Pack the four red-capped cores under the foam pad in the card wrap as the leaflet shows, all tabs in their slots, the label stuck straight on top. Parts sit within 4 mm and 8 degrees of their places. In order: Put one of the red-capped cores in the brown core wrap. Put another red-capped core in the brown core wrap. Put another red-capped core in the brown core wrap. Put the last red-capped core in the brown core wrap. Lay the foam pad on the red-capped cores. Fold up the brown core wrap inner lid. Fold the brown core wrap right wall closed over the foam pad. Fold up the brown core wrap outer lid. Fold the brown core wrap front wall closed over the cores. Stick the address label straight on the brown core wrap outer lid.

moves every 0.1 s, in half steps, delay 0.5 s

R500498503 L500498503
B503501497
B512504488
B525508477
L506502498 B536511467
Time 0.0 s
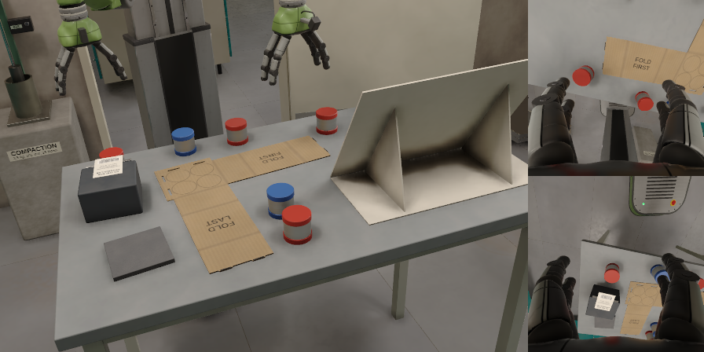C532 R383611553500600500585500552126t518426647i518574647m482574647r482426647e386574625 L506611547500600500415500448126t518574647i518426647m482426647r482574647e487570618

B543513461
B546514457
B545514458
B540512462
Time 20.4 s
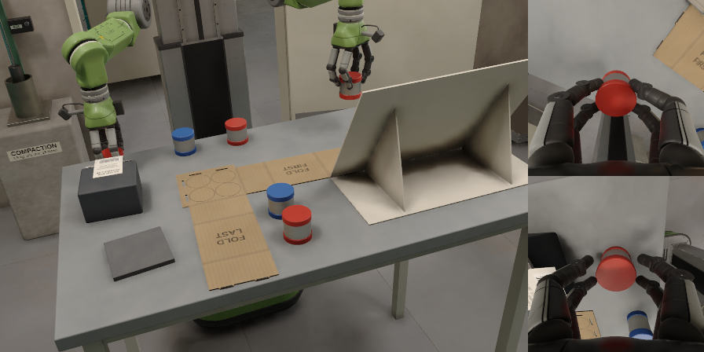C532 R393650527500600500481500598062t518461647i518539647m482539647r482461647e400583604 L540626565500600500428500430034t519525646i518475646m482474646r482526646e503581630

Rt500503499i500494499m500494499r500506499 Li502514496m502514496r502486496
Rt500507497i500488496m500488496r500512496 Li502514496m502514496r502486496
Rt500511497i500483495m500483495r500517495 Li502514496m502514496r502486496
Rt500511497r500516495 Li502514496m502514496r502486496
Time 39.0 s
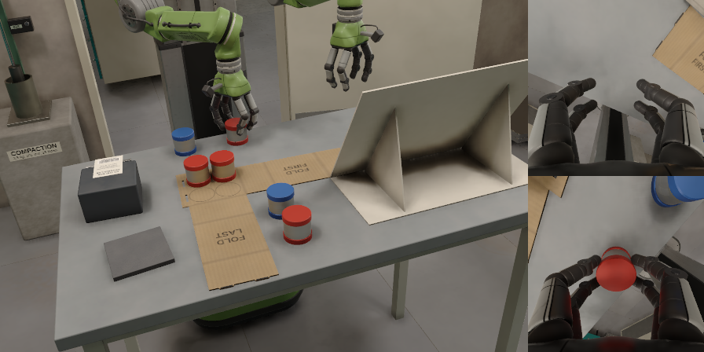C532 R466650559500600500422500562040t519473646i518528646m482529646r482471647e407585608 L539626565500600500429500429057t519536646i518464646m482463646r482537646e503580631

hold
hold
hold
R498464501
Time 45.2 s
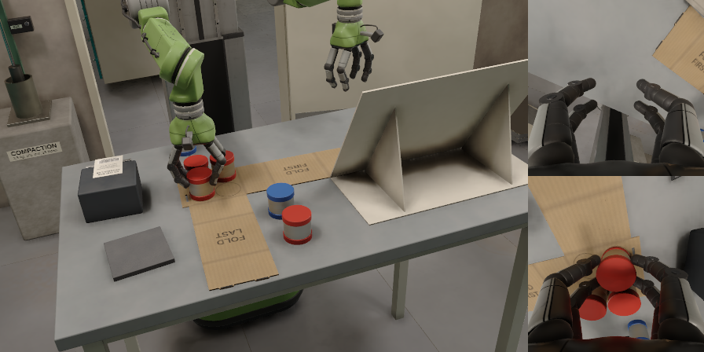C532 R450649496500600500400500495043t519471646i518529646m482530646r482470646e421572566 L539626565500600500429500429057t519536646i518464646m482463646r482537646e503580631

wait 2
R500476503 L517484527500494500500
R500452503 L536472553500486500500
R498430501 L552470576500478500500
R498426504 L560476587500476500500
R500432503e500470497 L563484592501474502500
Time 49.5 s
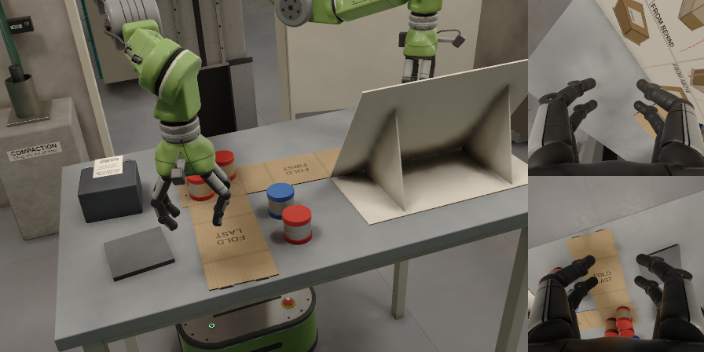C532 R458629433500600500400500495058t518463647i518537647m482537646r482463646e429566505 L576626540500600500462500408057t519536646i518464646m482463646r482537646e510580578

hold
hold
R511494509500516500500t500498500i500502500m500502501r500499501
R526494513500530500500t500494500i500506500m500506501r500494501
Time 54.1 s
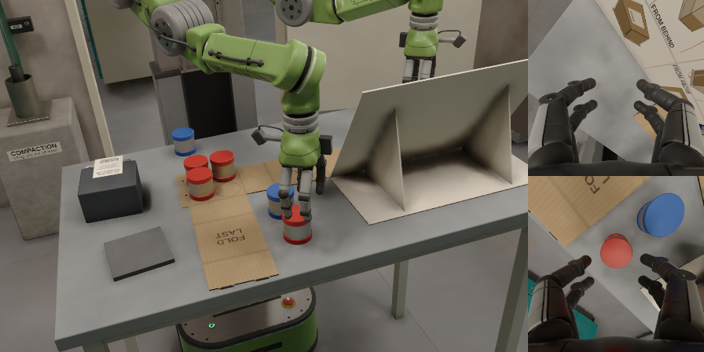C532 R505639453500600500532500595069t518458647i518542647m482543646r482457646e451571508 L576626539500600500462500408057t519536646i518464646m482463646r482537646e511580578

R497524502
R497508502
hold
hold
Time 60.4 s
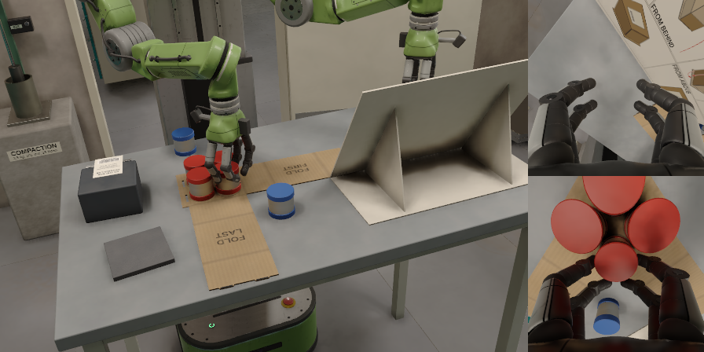C532 R468649497500600500550500587048t518469647i518532647m482514643r482486643e411591549 L576626540500600500462500408057t519536646i518464646m482463646r482537646e511580578

Rt500499500i500501500m500501500r500499500
Rt500498500i500501500m500502500r500498500
Rt500498500i500501500m500503500r500497500
Rt500498500i500502500m500503500r500497500
Rt500495500i500505500m500509501r500491501
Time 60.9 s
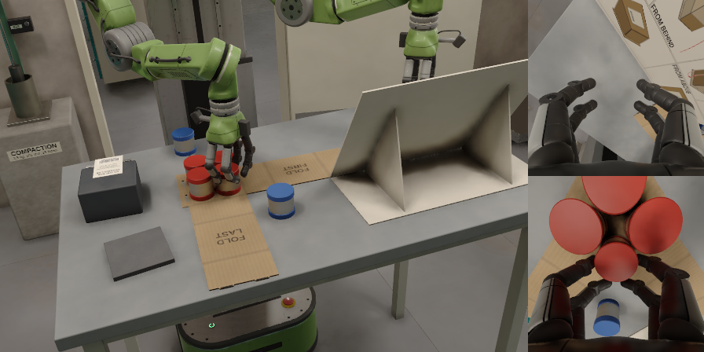C532 R468649497500600500550500587050t518468647i518534647m482514643r482486643e411591549 L576626540500600500462500408057t519536646i518464646m482463646r482537646e511580578

Rt500490500i500511500m500521503r500479503
Rt500493500i500508500m500521503r500479503
Rt500497500i500504500m500517503r500484503
Ri500499500r500492501
Ri500498500m500504501r500496501
Ri500498500m500502500
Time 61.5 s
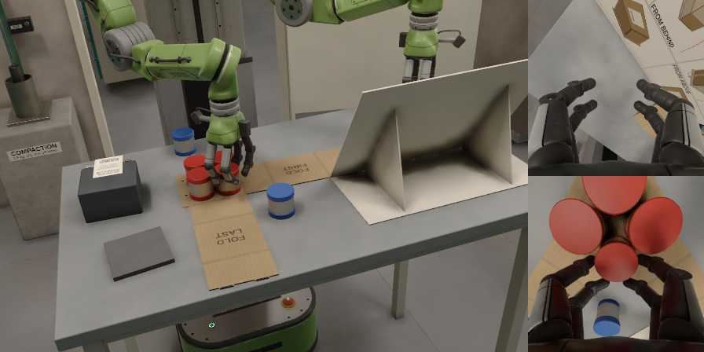C532 R468649497500600500550500587057t518464647i518537647m482520643r482480643e411591549 L576626539500600500462500408057t519536646i518464646m482463646r482537646e511580578

hold
Rr500499500
hold
hold
hold
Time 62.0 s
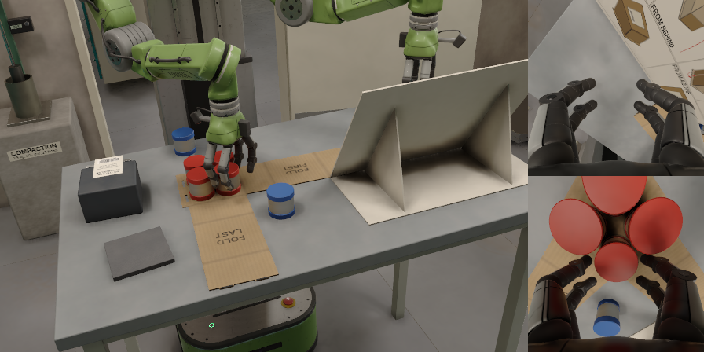C532 R468649497500600500550500587067t518459647i518542647m482540647r482460647e411591549 L576626539500600500462500408057t519536646i518464646m482463646r482537646e511580578

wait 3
R498486501t500494500i500505500m500506500r500494500
R498470501t500489500i500511500m500512500r500489500
R500456500t500484500i500516500m500516500r500484500
R496452498500502500500t500483500i500518500m500518500r500482500
R480448480500510500500t500485500i500519500m500519500r500481500
R460452457500518500500t500483500i500518500m500518500r500482500
R443466437500524500500t500487499r500488499
R432480426501526502500t500493499
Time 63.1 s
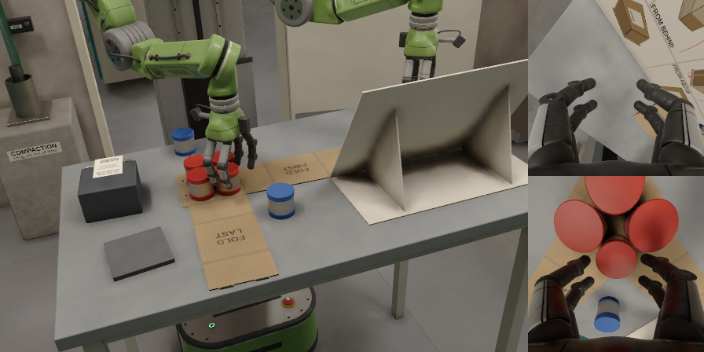C532 R468645497500600500550500587080t518451647i518548647m482548647r482452647e411590549 L576626539500600500462500408057t519536646i518464646m482463646r482537646e511580578

R428490419501528502500t500498500i500501500
R426496417500528500500r500499500
R426502417498528501500
R425506419498526501500
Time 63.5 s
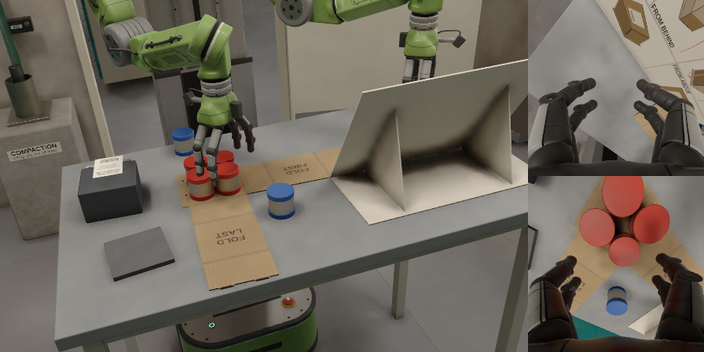C532 R465636493500600500556500583119t518433647i518568647m482568647r482432647e412588548 L576626540500600500462500408057t519536646i518464646m482463646r482537646e511580578

R426510420500526503500
R427514422498528501500
R430526422498528501500
R436540428498526501500
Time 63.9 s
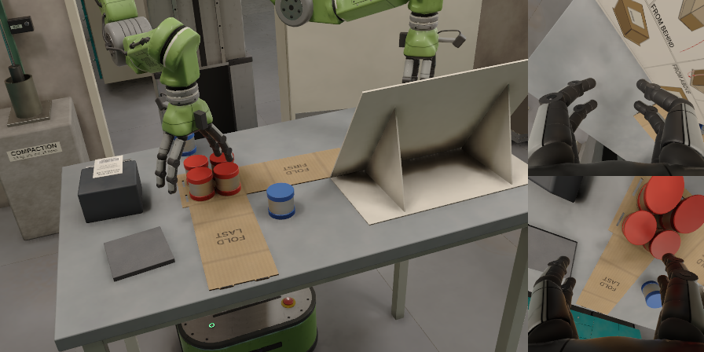C532 R450634476501600501571499571126t518426647i518574647m482574647r482426646e414586542 L576626539500600500462500408057t519536646i518464646m482463646r482537646e511580578

R453552448497524502500
R471556469497520502500
R486538488
hold
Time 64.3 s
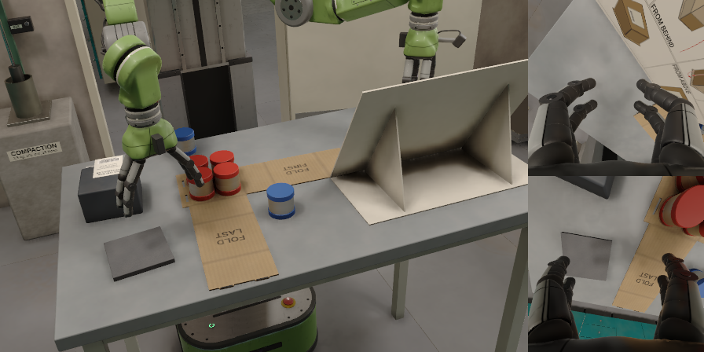C532 R433636457501600501584499553126t518426647i518574647m482574647r482426647e414586529 L576626539500600500462500408057t519536646i518464646m482463646r482537646e511580578

hold
R501500504
hold
hold
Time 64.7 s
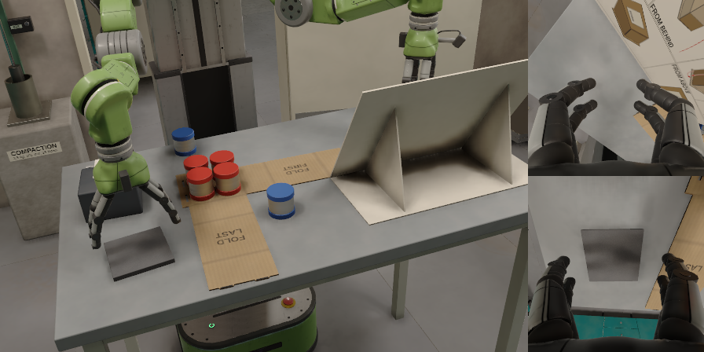C532 R425647447500600501592499540126t518426647i518574647m482574647r482426647e414588523 L576626539500600500462500408057t519536646i518464646m482463646r482537646e511580578

R498522501
R498544501
R500550503500498500500
R500540503
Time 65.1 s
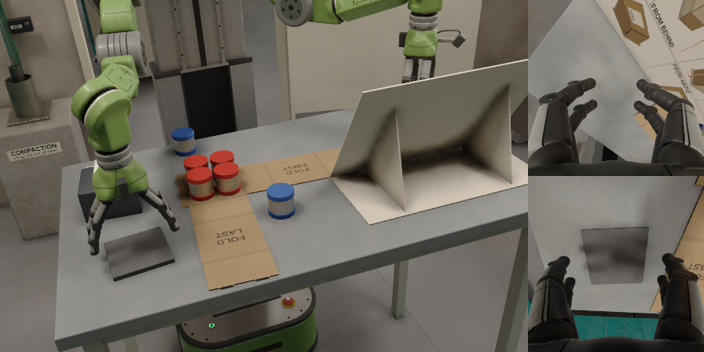C532 R425647447500600500592500540126t518426647i518574647m482574647r482426647e414588523 L576626540500600500462500408057t519536646i518464646m482463646r482537646e511580578

R498520501
hold
hold
R500500503
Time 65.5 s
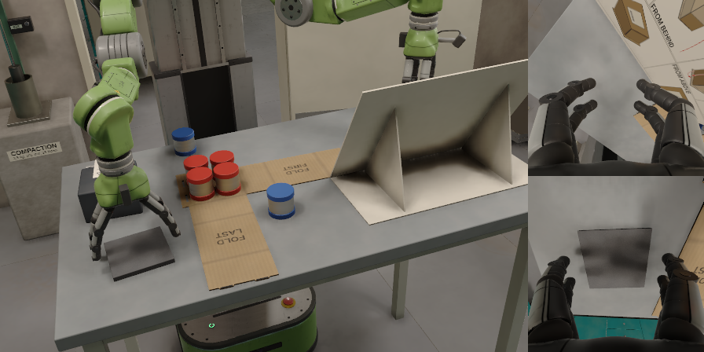C532 R425654447500600500592500540126t518426647i518574647m482574647r482426647e414589523 L576626539500600500462500408057t519536646i518464646m482463646r482537646e511580578

Rt500503500i500497500m500497500r500503500
Rt500509500i500492500m500492500r500509500
Rt500512500i500489500m500489500r500512500
Rt500510499i500490499m500490499r500511499
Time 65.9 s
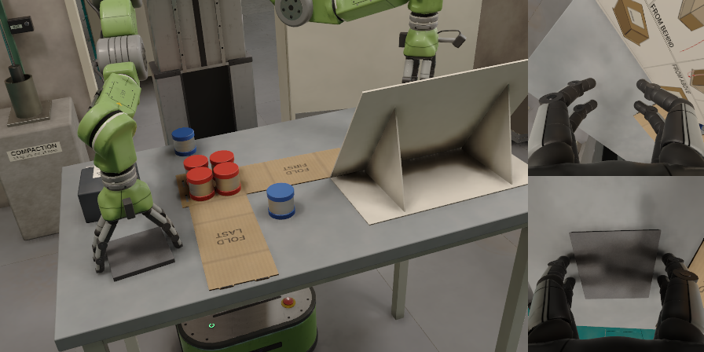C532 R425658447500600500591500540126t518426647i518574647m482574647r482426647e414590523 L576626539500600500462500408057t519536646i518464646m482463646r482537646e511580578

Rt500508499i500492499m500492499r500504499
Rt500499501i500499501m500499501r500502501
Rt500499502i500494502m500493502r500508502
Rt500504503i500488503m500488503r500514503
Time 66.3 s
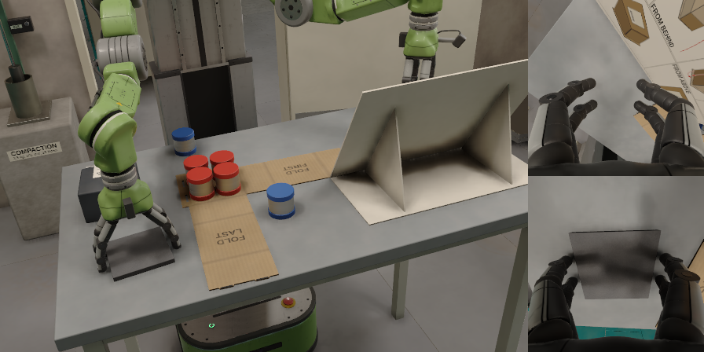C532 R425658447500600500591500541121t518432647i518568647m482568647r482432647e414590523 L576626539500600500462500408057t519536646i518464646m482463646r482537646e511580578

Rt500506502i500486503m500486503r500515503
hold
Ri500489502r500514502
hold
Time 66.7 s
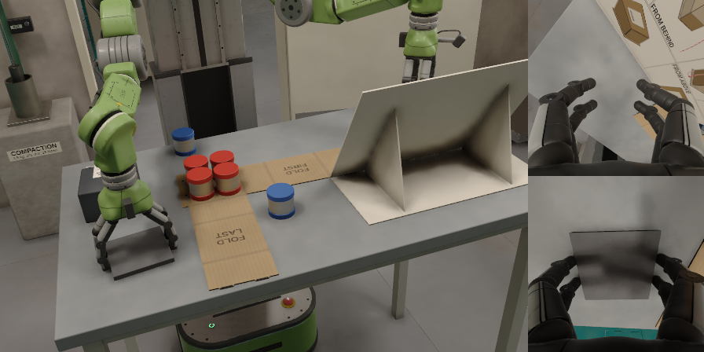C532 R425658447500600500591500541111t518436647i518564647m482564646r482437646e414590524 L576626539500600500462500408057t519536646i518464646m482463646r482537646e511580578

Rm500490501
R498496501
R500468503500502500500
R502436506
R510414520500504500500
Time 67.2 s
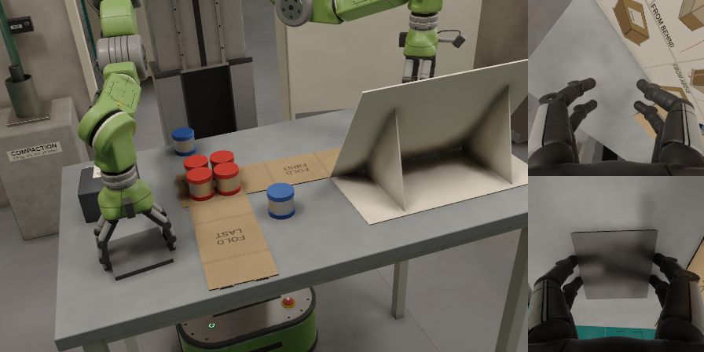C532 R425657447500600500591500541104t518439649i518559648m482559648r482440648e414590523 L576626540500600500462500408057t519536646i518464646m482463646r482537646e511580578

R518410539500504500500
R531420561500506500500i500494500m500494501e501482543
R540440577501506502500
R547458590503506500500i500495500
R550470594502506499500i500496501
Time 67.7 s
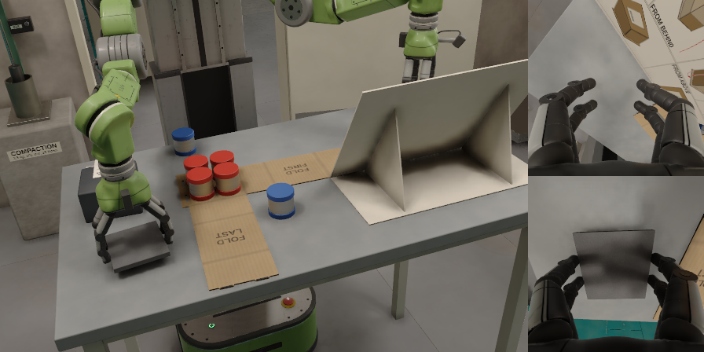C532 R425649448500600500592500540100t518440649i518556649m482556648r482442648e414588525 L576626539500600500462500408057t519536646i518464646m482463646r482537646e511580578

R551482596502508499500
R551488596i500494501m500494501
R551494599503506500500
R551498599502506499500
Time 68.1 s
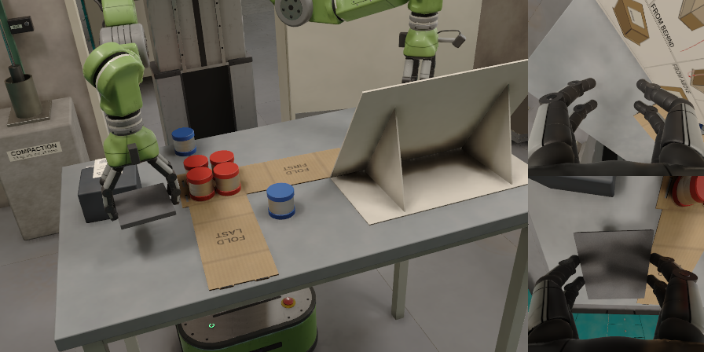C532 R432634461500600499593501536098t518441649i518555649m482555649r482443648e413586537 L576626540500600500462500408057t519536646i518464646m482463646r482537646e511580578

R551506599502508499500
R547514594503506498500
R536528575503506498500
R524536551
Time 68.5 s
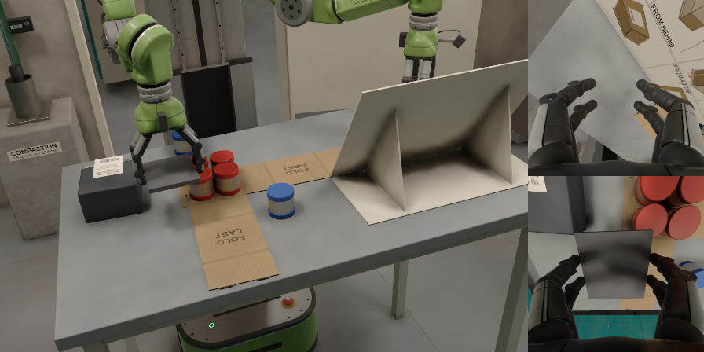C532 R441631478500600499595501532097t518441649i518555649m482555649r482443648e411587547 L576626540500600500462500408057t519536646i518464646m482463646r482537646e511580578

R514526527502502499500
hold
R500500503
hold
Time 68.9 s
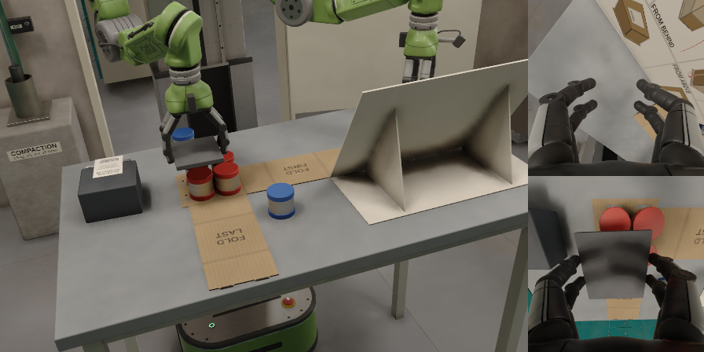C532 R453632500500600499596501527096t518442649i518554649m482554649r482444648e403589557 L576626540500600500462500408057t519536646i518464646m482463646r482537646e511580578

R498502501
R500514503
R498528504
R498530504500502500500
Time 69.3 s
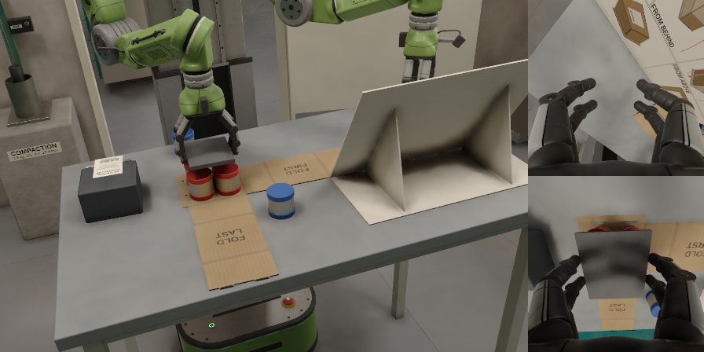C532 R456637505500600500597500526096t518442649i518553649m482553649r482444648e402590558 L576626540500600500462500408057t519536646i518464646m482463646r482537646e511580578

R498522501
R498512501
R498504501
hold
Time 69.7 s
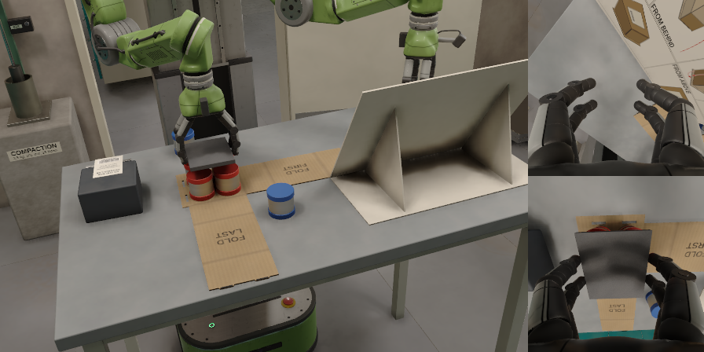C532 R456639505500600500597500526095t518442649i518553649m482553649r482444648e402591558 L576626540500600500462500408057t519536646i518464646m482463646r482537646e511580578

hold
Rt500499500i500498500m500498500r500506501
Rt500494499i500507500m500506500r500497501
Rt500488498i500516498m500515498r500487499
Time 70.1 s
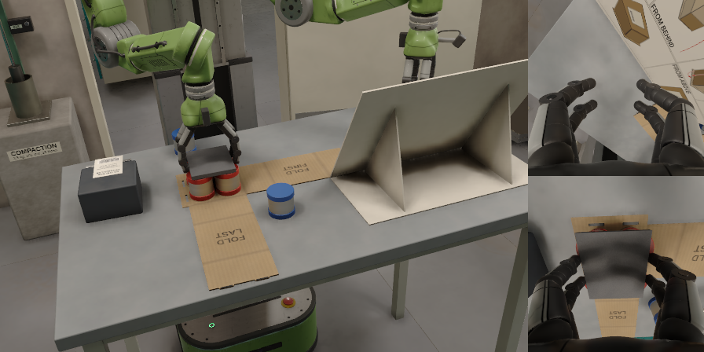C532 R456643505500600500597500525095t518442649i518553649m482553649r482444648e401592559 L576626540500600500462500408057t519536646i518464646m482463646r482537646e511580578

Rt500488497i500518497m500518497r500484498
Ri500514497
Ri500507498
hold
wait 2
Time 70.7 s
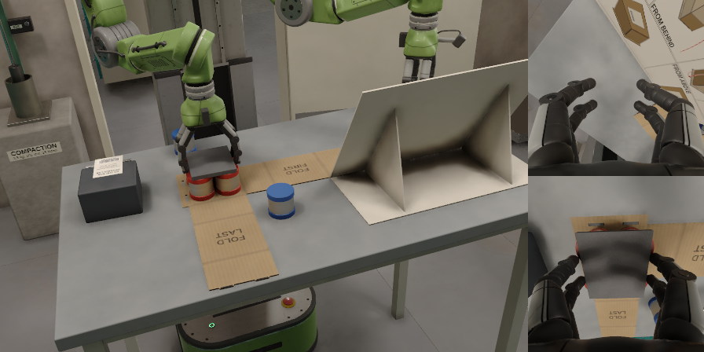C532 R456643505500600500597500525106t518436649i518559649m482558649r482441649e401592559 L576626540500600500462500408057t519536646i518464646m482463646r482537646e511580578

hold
hold
hold
R498470501500496500500t500498500i500502500m500502500r500498500 L516484530500490500500
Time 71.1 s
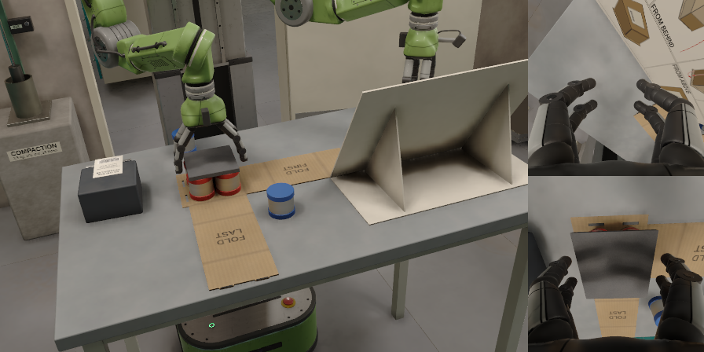C532 R456643505500600500597500525126t518428646i518572646m482572647r482428647e401592559 L576626540500600500462500408057t519536646i518464646m482463646r482537646e511580578

R502444503498490501500 L534474562500480500500
R516444506500478503500 L548474584500474500500
R530462511500468507500 L553480592500472500500
R540476511500462510500 L557482597500472500500
R545484512499462508500 L557488597502472499500
R548490512500462507500 L558490596502470499500
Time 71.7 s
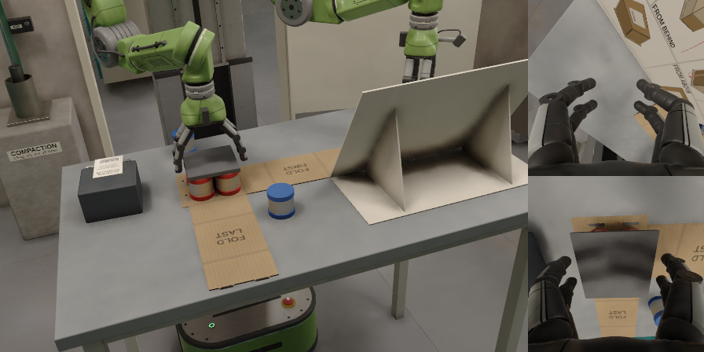C532 R456641505500600500597500526126t518428646i518573646m482572646r482428647e401591558 L577625541500600500464500407057t519536646i518464646m482463646r482537646e511580578

R549494514503462508500 L557492597502470499500
R548496512503462508500 L557494597502470499500
R546498514502462506500 L555498598502470499500
R548500515502462506500 L557500597502470499500
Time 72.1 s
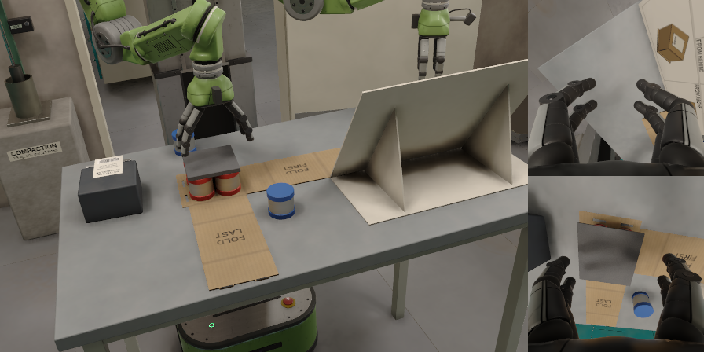C532 R462632507495600499587505548126t518426646i518574646m482574646r482426647e407587553 L589620562500600499485499401057t519536646i518464646m482463646r482537646e518576580

R548502515503462508500 L557502597502470499500
R546504514503462508500 L557506597502470499500
R546504514503462508500 L553512592502472499500
R546506514505462507500 L543524575503476498500
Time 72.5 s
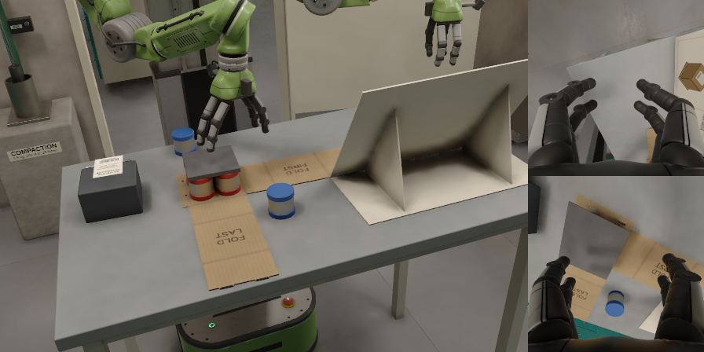C532 R472631509489599498571509570126t518426646i518574646m482574646r482426647e414585548 L602619582500600499507499400057t519536646i518464646m482463646r482537646e529575583

R545508512506462508500 L530532552503480498500
R543512511506464508500 L514522527500488497500
R543516511506464508500 L503506508500496497500
R540522511507462507500
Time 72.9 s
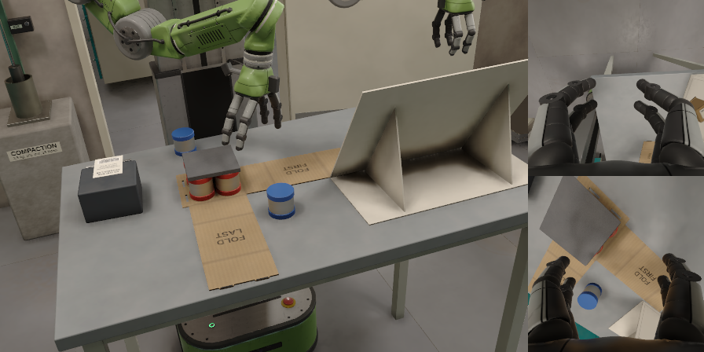C532 R481631512485599496551511585126t518426646i518574646m482574646r482426647e422583545 L613620600499600499526499403057t519536646i518464646m482463646r482537646e539573588

R537526511507462507500
R531534510507464507500
R526540509507464507500
R516544506507464507500
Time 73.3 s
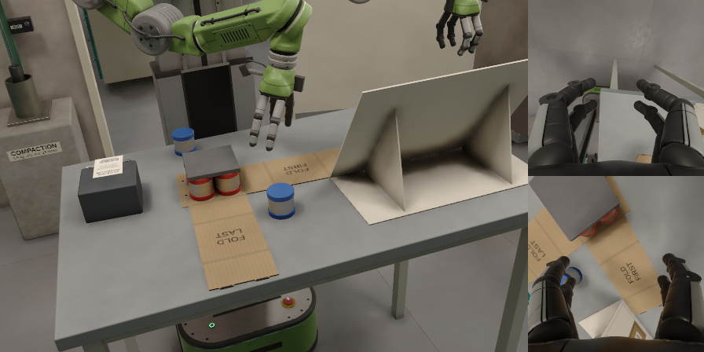C532 R492633514479598495525510596126t518426646i518574646m482574646r482426647e432581543 L620626612499600499539500408057t519536646i518464646m482463646r482537646e546573593

R508542504507466507500
R501528502505478504500
R498510501
hold
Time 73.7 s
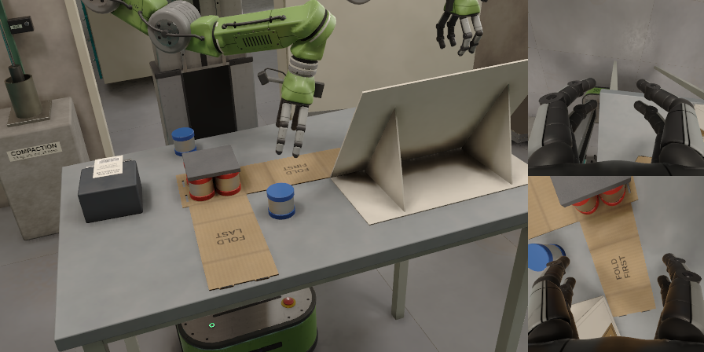C532 R500640517473596494494505600126t518426646i518574646m482574646r482426647e443580541 L620626612500600500539500408057t519536646i518464646m482463646r482537646e545573593

hold
R497498502500500500500
hold
L496502501
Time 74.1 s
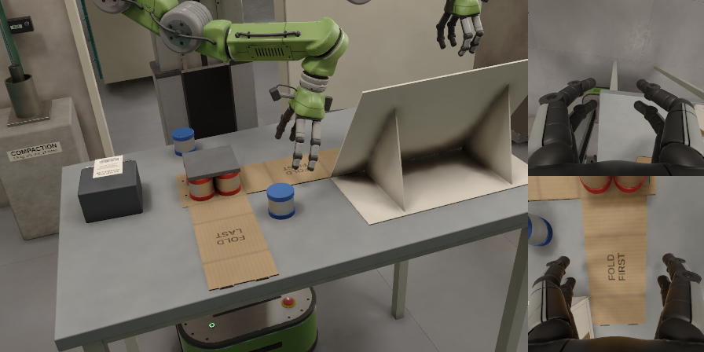C532 R503648517470595492474500597126t518426646i518574646m482574646r482426647e446580541 L620626612500600500539500408057t519536646i518464646m482463646r482537646e545573593

L496504501
hold
hold
R497520500
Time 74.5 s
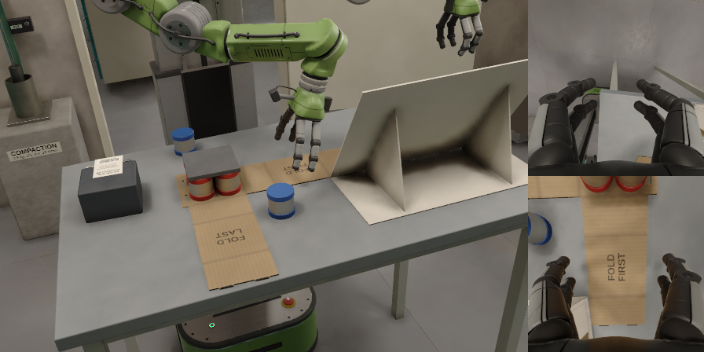C532 R502648517470595492475500597126t518426646i518574646m482574646r482426647e446580541 L620626612500600500539500408057t519536646i518464646m482463646r482537646e545573593

R497538500
R497542500
R498534501
R498520501
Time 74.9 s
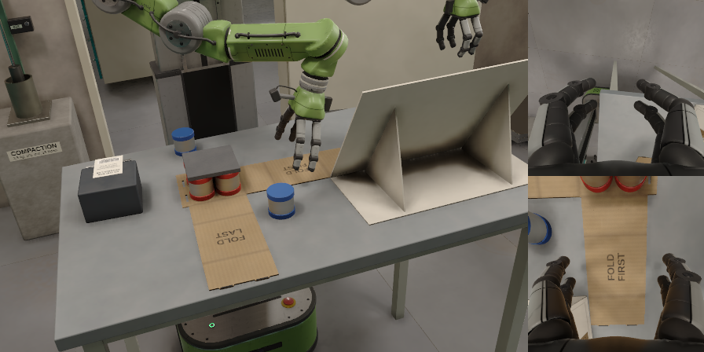C532 R502648517470595492474500597126t518426646i518574646m482574646r482426647e446580541 L620626612500600500539500408057t519536646i518464646m482463646r482537646e545574593

R497506502
hold
hold
Rt500504500i500496500m500497500r500503500
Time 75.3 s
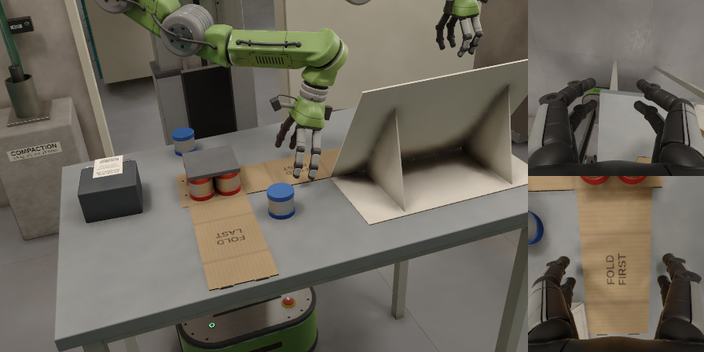C532 R502654517470595493474499597126t518426646i518574646m482574646r482426647e447582541 L620626612500600500539500408057t519536646i518464646m482463646r482537646e545574593

Rt500510500i500491500m500491500r500508500
Rt500513500i500487500m500488500r500512500
Rt500511500i500488500m500488500r500511500
Rt500508500i500488500r500512500
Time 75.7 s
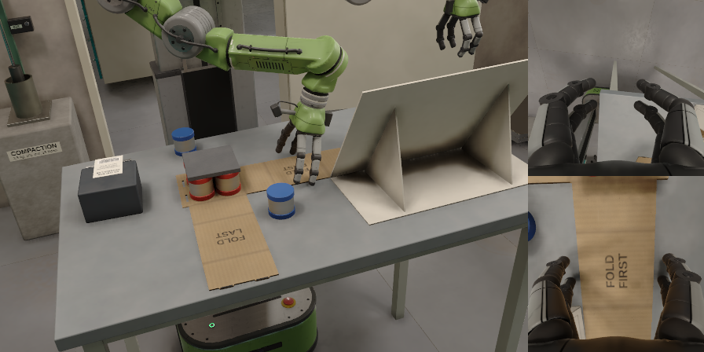C532 R502656517470595492475500597126t518426646i518574646m482574646r482426647e447583541 L620626612500600500539500408057t519536646i518464646m482463646r482537646e545574593

Rt500505500i500495500m500502500r500499500
Rt500504500i500495500
Rt500505500i500496500
Rt500495501i500495501m500493501r500507501
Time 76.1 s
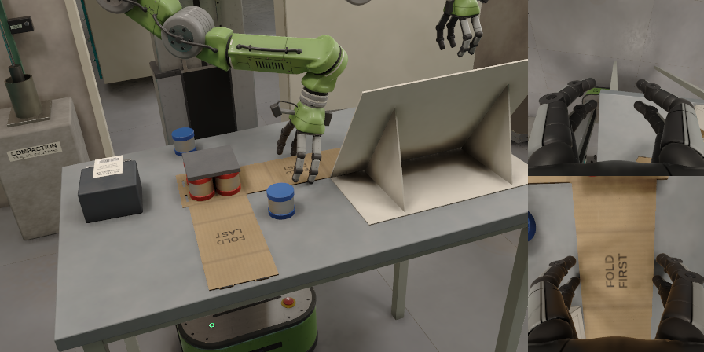C532 R502656517470595492475500597110t518437646i518564647m482565646r482435647e447583541 L620626612500600500539500408057t519536646i518464646m482463646r482537646e545574593

Rt500499501i500490500m500485501r500515501
Ri500492500
Rt500505500i500491500m500486501r500515501
Rt500506500i500492500m500486501r500514501
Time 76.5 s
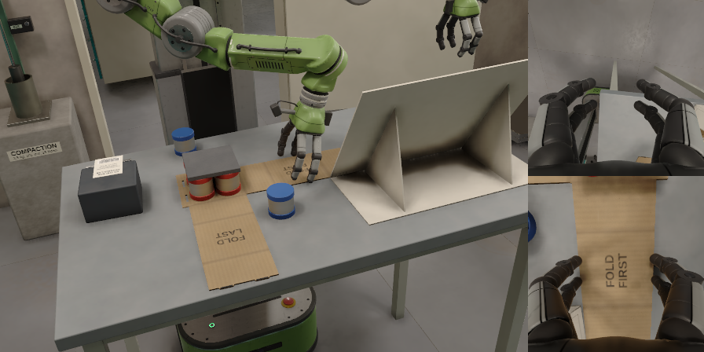C532 R502656517470595492475500597093t518445646i518555646m482565646r482436647e447583541 L620626612500600500539500408057t519536646i518464646m482463646r482537646e545574593

Rt500506500i500492500m500485501r500515501
Rt500505501i500493500m500483501r500517501
Rt500504501i500494500m500481501r500519501
Rt500504500i500494499m500480500r500520500
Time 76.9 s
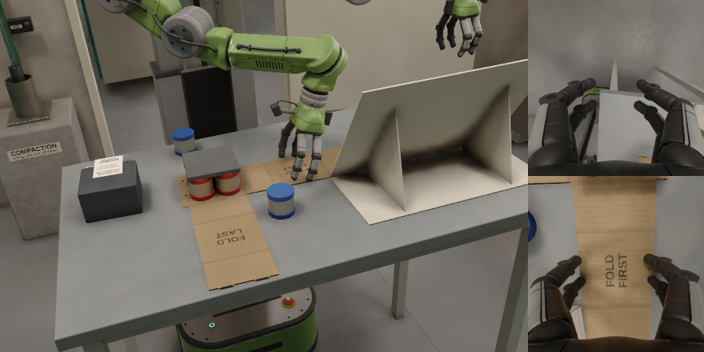C532 R502656517470595492475500597087t518444647i518546647m482558647r482443647e447583541 L620626612500600500539500408057t519536646i518464646m482463646r482537646e545574593

Rt500497499i500515500m500493500r500506500
Rm500492500r500507500
Rm500491500r500508500
Rt500498499m500490500r500509500
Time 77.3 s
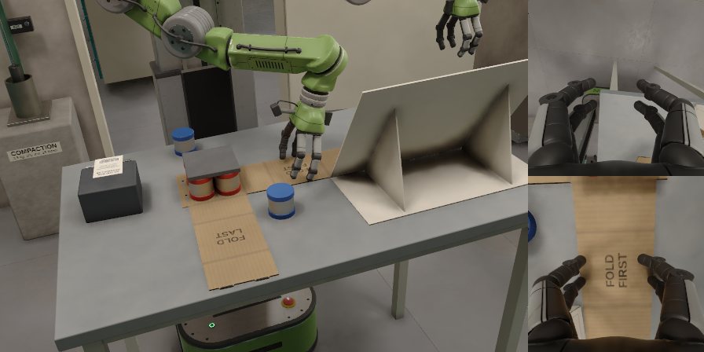C532 R502656517470595492475500597070t518451648i518537647m482558647r482443647e447583541 L620626612500600500539500408057t519536646i518464646m482463646r482537646e545574593

R496496501500500497500m500489500r500510500
R490472500504498488500m500488500r500511500
R482446498505498477500m500487501r500513501e437502508
R472434495508498470500m500486501r500514501
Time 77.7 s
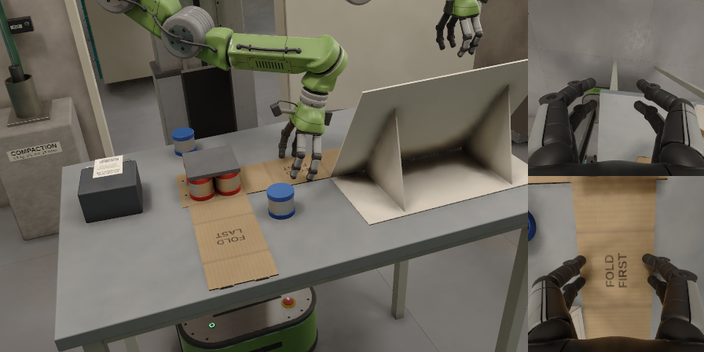C532 R502656517470595492475500597085t518449647i518550647m482558646r482443646e447583541 L620626612500600500539500408057t519536646i518464646m482463646r482537646e545574593

R464434494508500470500m500484501r500515501
R457438491508500470500m500483501r500516501
R453442489509500471500m500482501r500517501
R449450487509500471500m500481501r500519501
